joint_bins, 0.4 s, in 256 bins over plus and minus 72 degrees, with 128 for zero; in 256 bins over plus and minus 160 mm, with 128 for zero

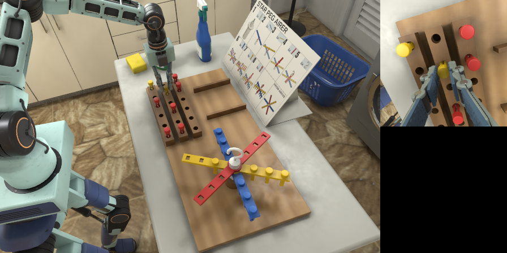R joints -83 61 -65 95 60 66 85, 422 356 93, 0 0 -100, 99 12 0, 19. Torso joints 396. Base. Camera 419 -509 843, 6 65 -76, 98 -18 -8

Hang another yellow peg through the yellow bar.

127 122 124 127 122 133 130 0 128 128 128 128
